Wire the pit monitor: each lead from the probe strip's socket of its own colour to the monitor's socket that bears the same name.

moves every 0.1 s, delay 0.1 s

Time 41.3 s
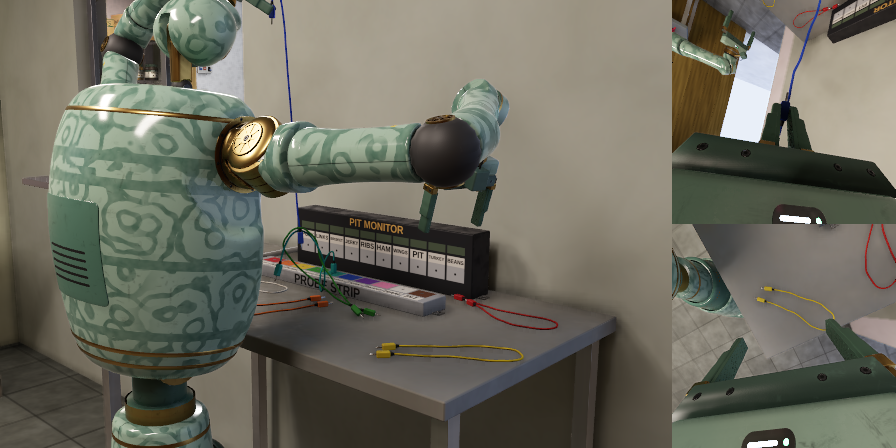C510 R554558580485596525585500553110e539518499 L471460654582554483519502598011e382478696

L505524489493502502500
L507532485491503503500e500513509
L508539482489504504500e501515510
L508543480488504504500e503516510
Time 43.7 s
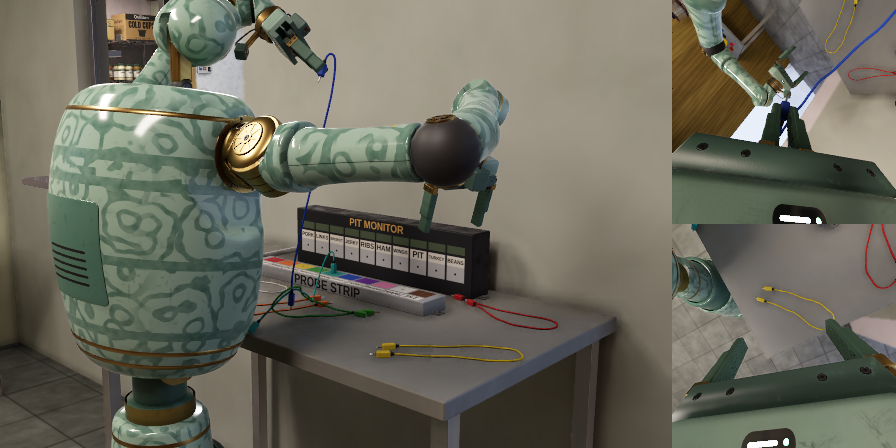C510 R554558580485596525585500553110e539518499 L497488612565559452528541587011e415476691

L500490498499500500500e501497497
Le500499499
hold
hold
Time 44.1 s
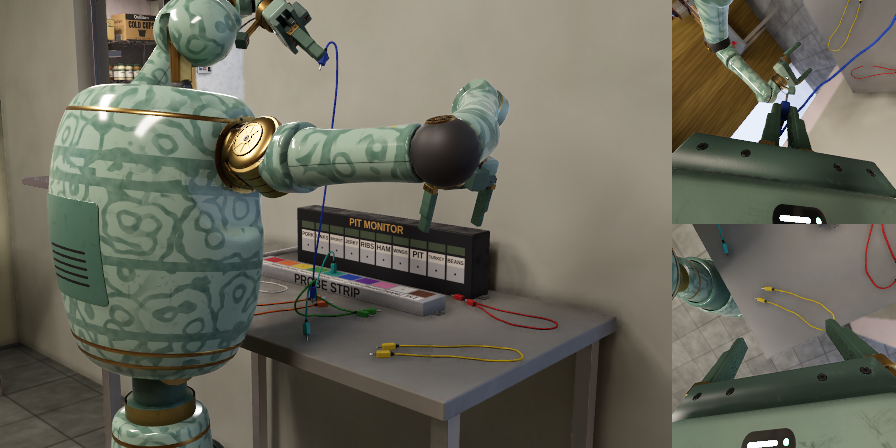C510 R554558580485596525585500553110e539518499 L498484611565558451527542587011e416474689

hold
hold
hold
hold
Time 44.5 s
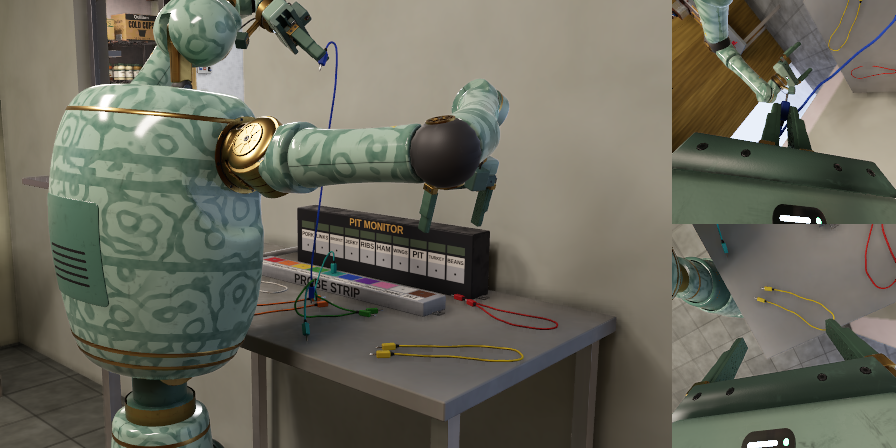C510 R554558580485596525585500553110e539518499 L498484611565558451527542587011e415474689

hold
hold
hold
hold
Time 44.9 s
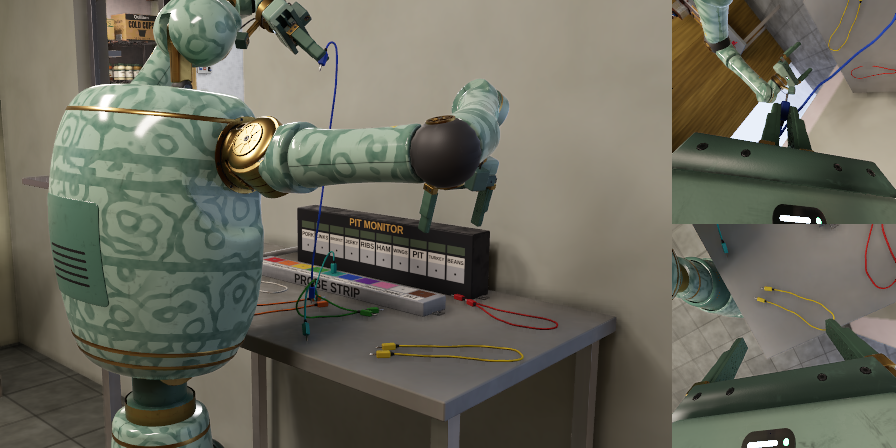C510 R554558580485596525585500553110e539518499 L498484611565558451527542587011e415474689

R494502502499501500460
R488506505498502500460
R479511509498504499460
R471515513497505499464e506498507
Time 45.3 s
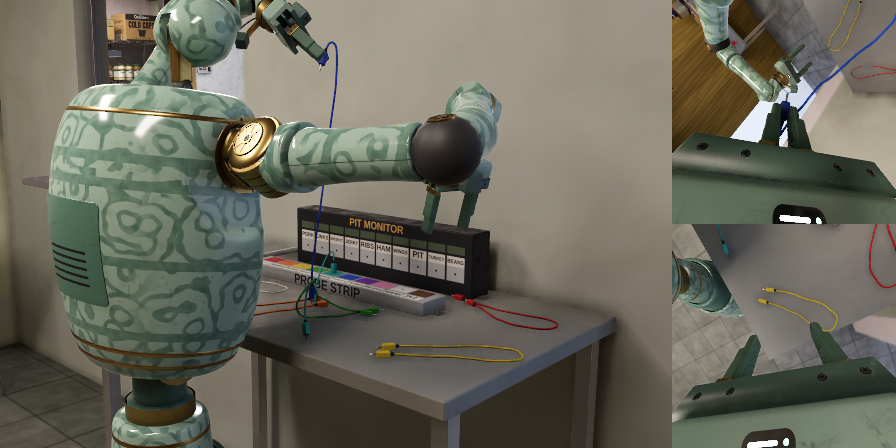C510 R551560582485596524586501551070e539518500 L498484611565558451527542587011e415474689

R464518516496506499500e509494513
R461521519495507500500e513490521
R459522520495508499500e515485528
R458522519495508499500e516482534
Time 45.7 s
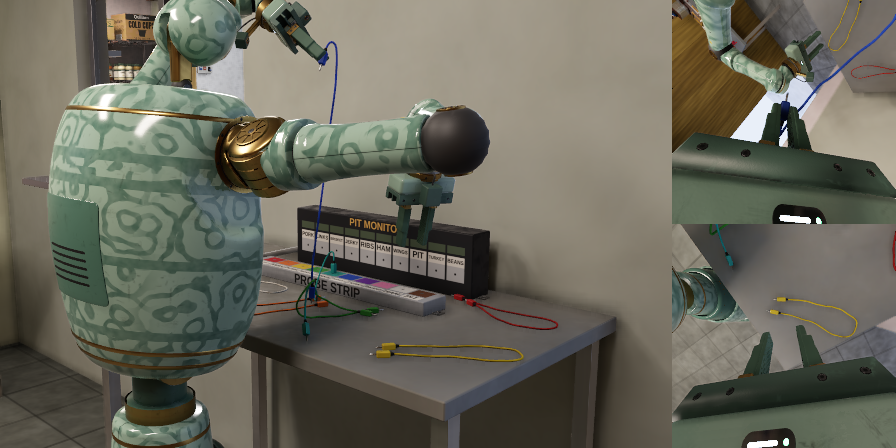C510 R536568589489598518591503542034e543515505 L498484611565558451527542587011e415474689

R458521519496508499500
R459522519496508499500
R459522519496508499500
R459522519496508498500
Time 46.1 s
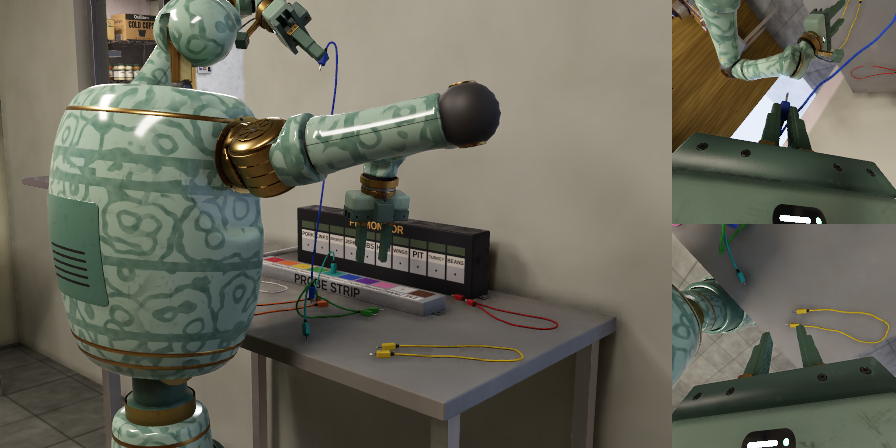C510 R516579599493599512596503529034e551505530 L498484611565558451527542587011e415474689

R459522519496508498500
R460524520496508498500
R464528520496508498500
R468532519496508498500
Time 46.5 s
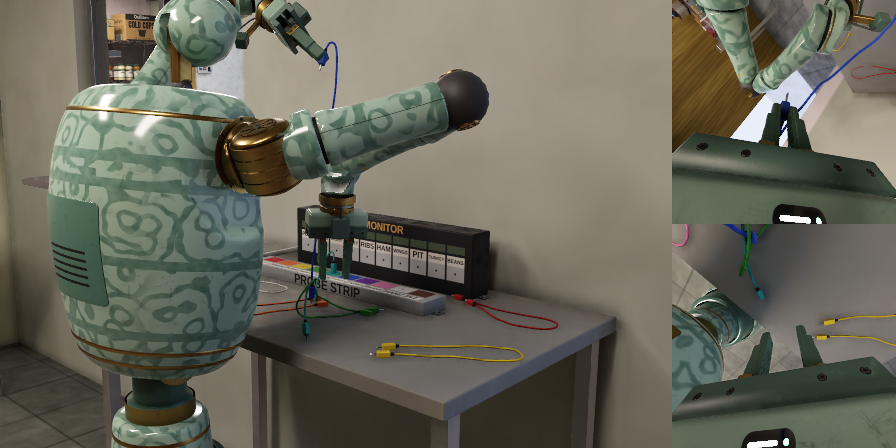C510 R499590607497600506598502518034e551503563 L498484611565558451527542587011e415474689

R475533517496508498500
R482531515497507498500
R489524511498505498500 L500499499
R494516506499503499500
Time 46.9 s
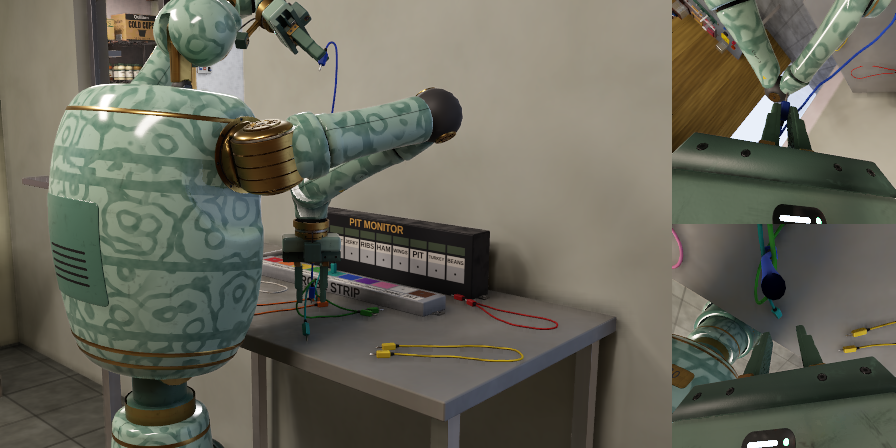C510 R491602613500600501600500509034e546509581 L498484611565558451527542587011e415474689

R497508503
hold
hold
hold
hold
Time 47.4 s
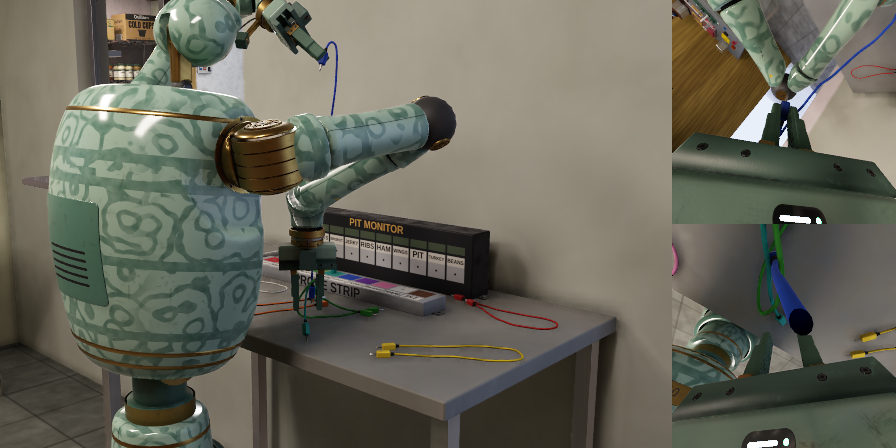C510 R490605615500600500600500507034e544513586 L498484611565558451528542587011e415474689

R500506501
R499513502
R499522502
R499528502
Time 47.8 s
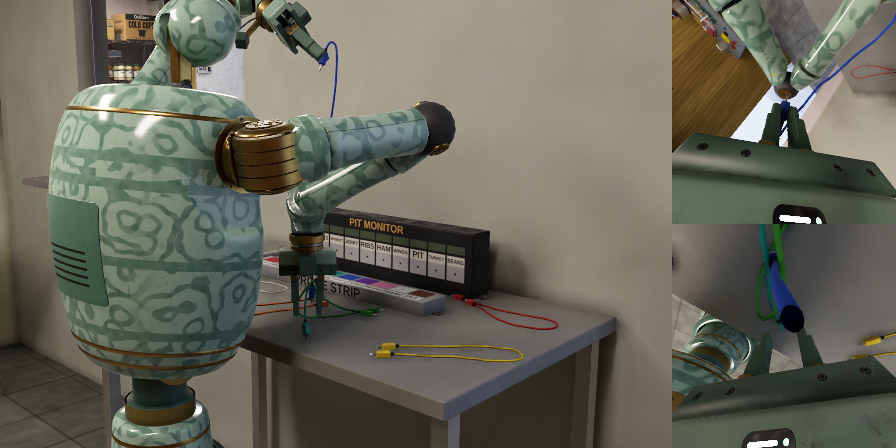C510 R489609615500600500600500507034e544515587 L498484611565558451527542587011e415474689

R499525501
R499517501
R500509500
hold
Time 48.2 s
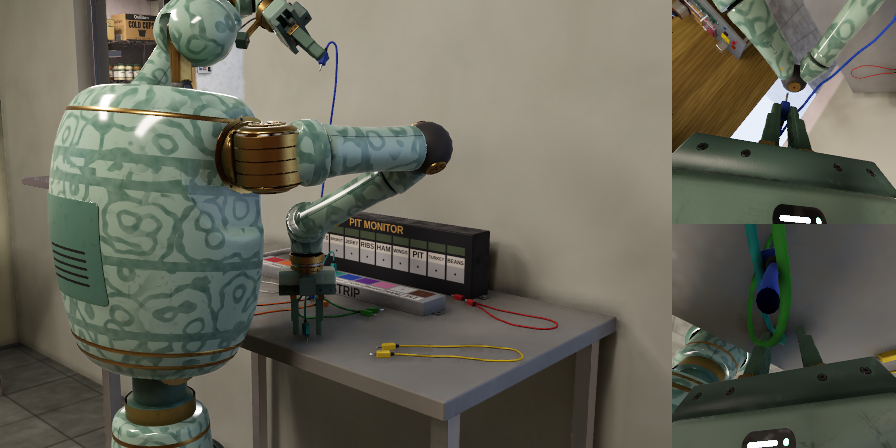C510 R489619616500600500600500507034e544524589 L498484611565558451527542587011e415474689

hold
hold
R500499500500500499466
hold
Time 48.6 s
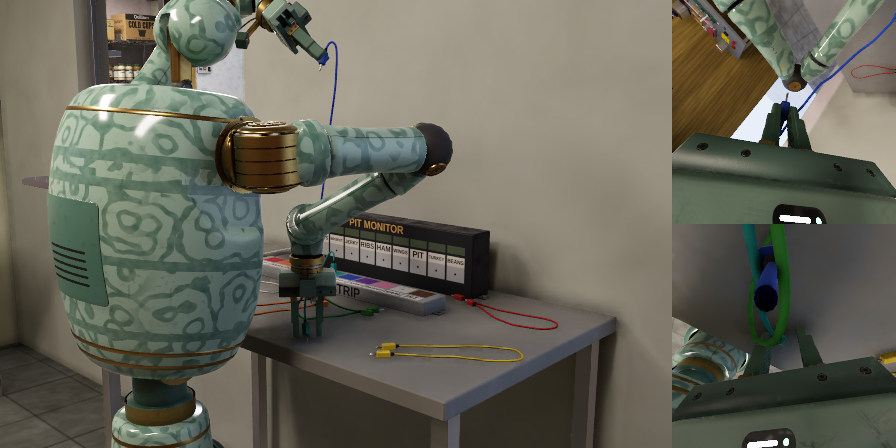C510 R489619616501600500600499507034e544524589 L498484611565558451527542587011e415474689

hold
hold
hold
hold
R501500496498500500500
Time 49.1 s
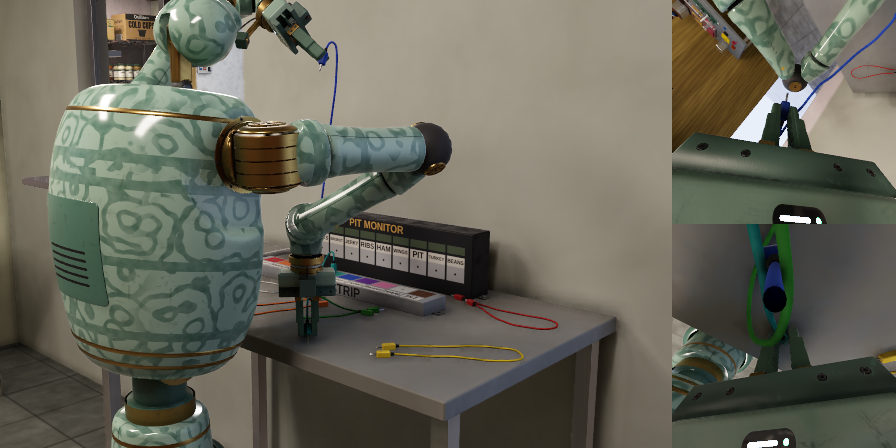C510 R489619616501600500600499507015e543524589 L498484611565558451527542587011e415474689

R504499492496500500500
R509499486492501500500
R512499481489501500500
R513499479488500499500
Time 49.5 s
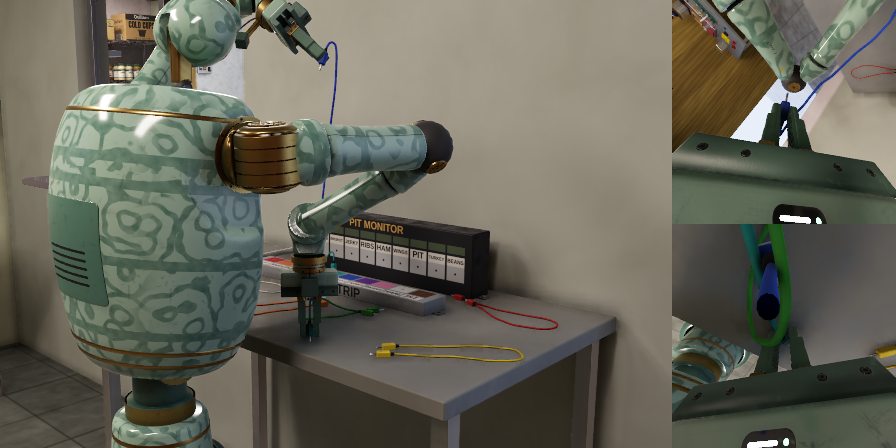C510 R491619613501600494600500506015e544523588 L498484611565558451528542587011e415474689

R513499479488500499500e503499494
R510499483490500499500e505505492
R506500489493500500500e504506494
R503500495e502503497
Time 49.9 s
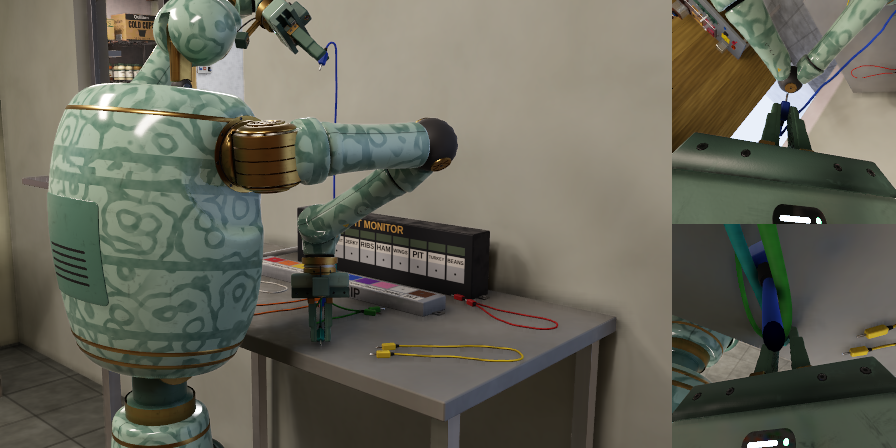C510 R497619604502597478600500506015e546523585 L498484611565558451527542587011e415474689

Re500501499
hold
hold
hold
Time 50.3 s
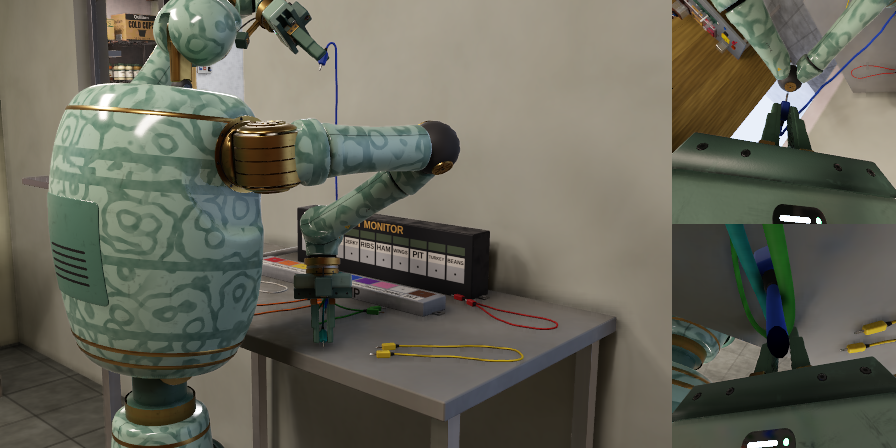C510 R497619603501597475600500506015e546523585 L498484611565558451527542587011e415474689

hold
hold
hold
hold
